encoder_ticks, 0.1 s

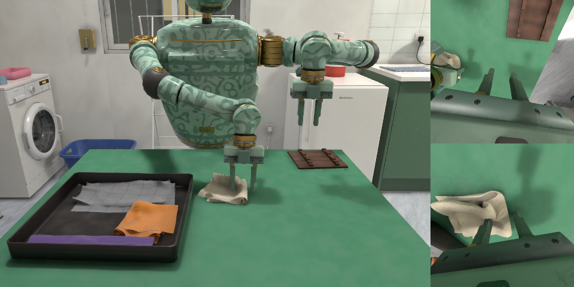R joints 87 -16 -102 59 96 -89 107, 504 135 20, 24 -2 -97, 1 100 -1, 46. L joints 98 72 -80 124 135 -120 92, 403 326 191, 0 0 -100, 1 100 0, 34. Torso joints 283. Base. Camera 1360 115 479, -93 -6 -36, -7 100 -1
3041,1864,886,2719,3143,1034,3270,46,3158,2872,1138,3456,3580,684,3092,34,283,0,0,2048

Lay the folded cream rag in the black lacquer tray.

3036,1863,883,2717,3136,1039,3270,46,3158,2872,1138,3456,3580,684,3092,34,283,0,0,2048
